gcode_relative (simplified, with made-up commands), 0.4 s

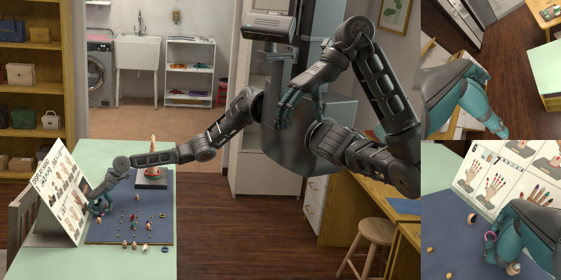R 603 -416 18, 0 27 -96, 100 1 0, 9, tips 18 29 106, 18 63 108, 6 43 71, -10 41 63. L 338 408 672, 0 0 -100, -100 0 0, 96, tips 15 12 123, 21 -106 124, 4 -106 125, -13 -107 122. Base. Camera 980 1189 980, -44 -83 -35, -89 45 7

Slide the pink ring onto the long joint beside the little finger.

T1 G91 G1 X-15.9 Y-12.3 Z73.7 A0.4 B0.0 C1.3 S0.0
T1 M100 (thumb) 0.3 0.1 1.0
T1 M100 (index) 0.2 1.2 1.2
T1 M100 (middle) 0.0 0.1 -4.0
T1 M100 (ring) 0.0 1.0 -2.8
